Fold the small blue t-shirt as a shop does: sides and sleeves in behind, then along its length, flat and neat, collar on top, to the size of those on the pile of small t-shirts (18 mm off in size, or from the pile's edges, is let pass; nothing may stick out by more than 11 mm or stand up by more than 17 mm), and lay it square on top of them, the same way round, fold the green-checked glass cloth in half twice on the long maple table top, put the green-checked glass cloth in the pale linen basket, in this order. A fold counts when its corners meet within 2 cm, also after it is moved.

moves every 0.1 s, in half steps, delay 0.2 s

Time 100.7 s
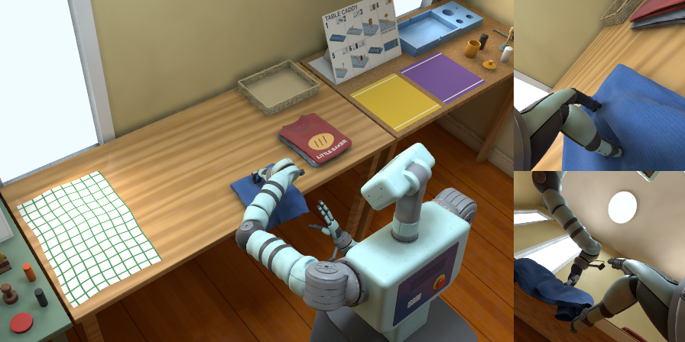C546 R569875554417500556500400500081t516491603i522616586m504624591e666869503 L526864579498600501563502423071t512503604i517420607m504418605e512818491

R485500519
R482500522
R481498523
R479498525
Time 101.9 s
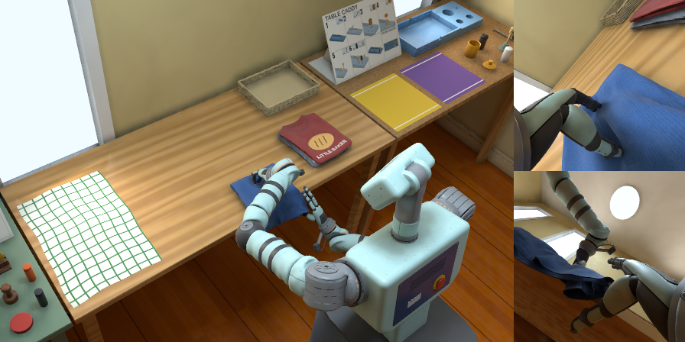C546 R557876571417500556500400500081t516491603i522616586m504624591e651869516 L526864579498600501563502423071t512503604i517420607m504418605e512818491

R500474500
R502466496
R506470492
R508478488
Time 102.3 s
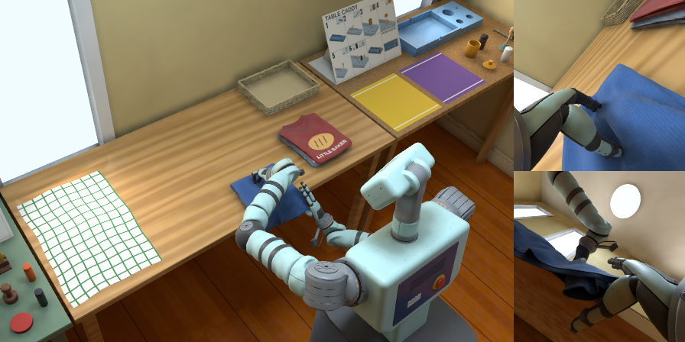C546 R555873574417500556500400500081t516491603i522616586m504624591e651868518 L526864579498600501563502423071t512503604i517420607m504418605e512818491

R508486488
R506490489
R505494493
hold
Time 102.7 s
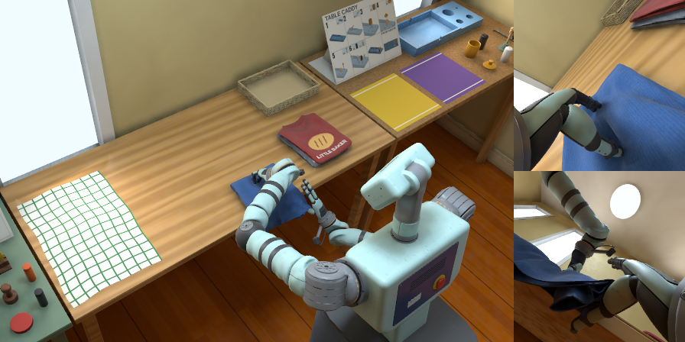C546 R556868572417500556500400500081t516491603i522616586m504624591e654869515 L526864579498600501563502423071t512503604i517420607m504418605e512818491

hold
hold
hold
hold
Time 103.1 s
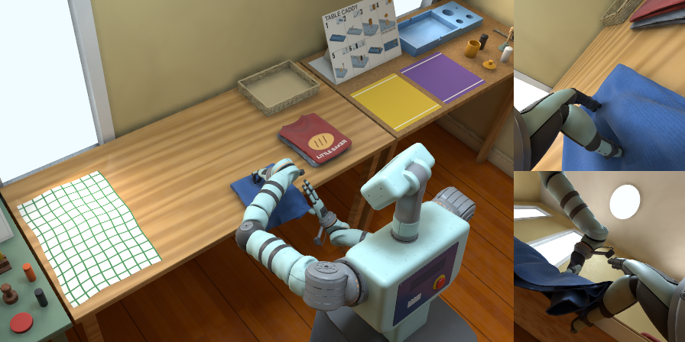C546 R557868571417500556500400500081t516491603i522616586m504624591e655869515 L526864579498600501563502423071t512503604i517420607m504418605e512818491

hold
Rt496505501i497475516m500468514
Rt496506501i496463519m500461514
Rt497506501i497467515
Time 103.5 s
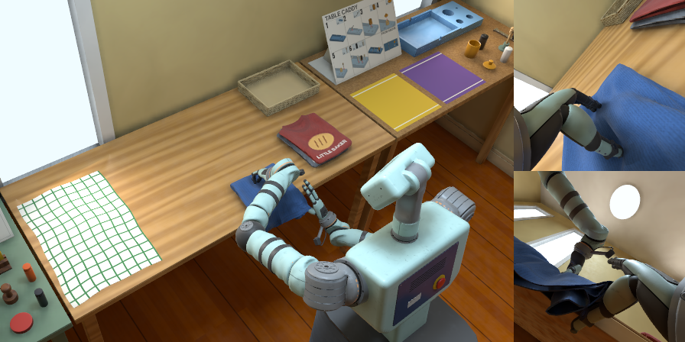C546 R557868571417500556500400500081t516491603i521616587m504623592e655869515 L526864579498600501563502423071t512503604i517420607m504418605e512818491

R500496497499500499500i499480505
Rt500502500i500490501m500494500
R499496499497500500500i500494500m500494500
Rt500501499i500494500m500494500
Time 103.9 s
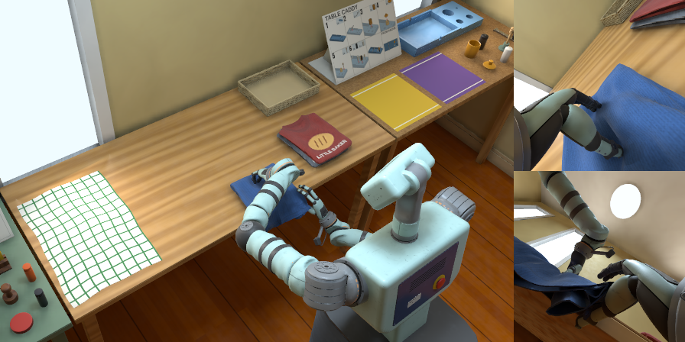C546 R557868571417501556499400501071t512498605i518579605m504585605e655869515 L526864579498600501563502423071t512503604i517420607m504418605e512818491

R500496497499500499500t500503499i500494500m500494500
R500494497497500497500t500505500i500494500m499495500
Rt500506500i500494500m499495500
R499496499499500499500t500506500i500494500m500495500
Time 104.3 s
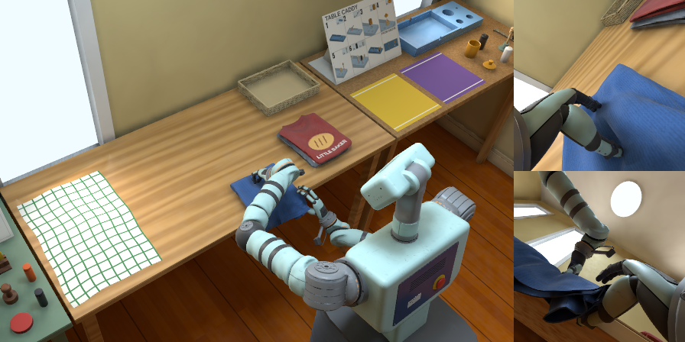C546 R556868571417503556498400503061t512501604i518571605m504578605e655869514 L526864579498600501563502423071t512503604i517420607m504418605e512818491

R499496499499500499500t500505500i500495500m500495500
R500496497499500499500t500505500i500495500m500495500
R500496497497500497500t500505500i500496500m500495500
Rt500505500i500496500m500495500
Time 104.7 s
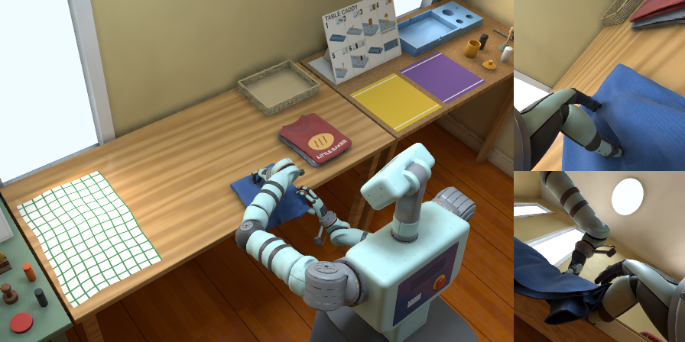C546 R556868571417505556497400504049t513507604i518564605m503572605e655869514 L526864579498600501563502423071t512503604i517420607m504418605e512818491

R500498497499500499500t500505500i500496500m500495500
R500496497499500499500t500505500i500496500m500495500
R499496499497500500500t500504500i500496500m500495500
R499496499497500500500t500504500i500496500m500495500
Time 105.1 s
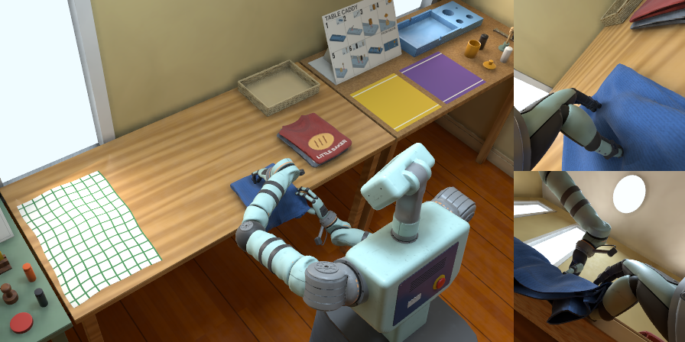C546 R556868571417507556495400506038t513513604i518559605m503566605e656869513 L526864579498600501563502423071t512503604i517420607m504418605e512818491

R500496497497500497500t500504500i500496500m500495500
Rt500504500i500496500m500495500
Rt500504500i500496500m500495500
Rt500504500i500496500m500495500
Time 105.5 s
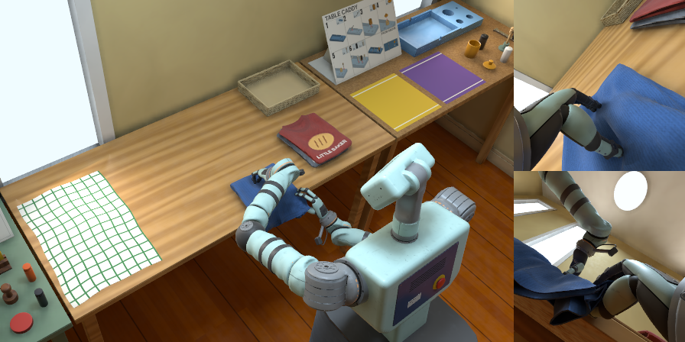C546 R556868570417509556494400508028t513517604i518555605m503560605e656870512 L526864579498600501563502423071t512503604i517420607m504418605e512818491

R499496499t500504500i500495500m500495500
Rt500504500i500495500m500495500
Rt500504500i500495500m500495500
R501496499499500499500t500505500i500495500m500495500
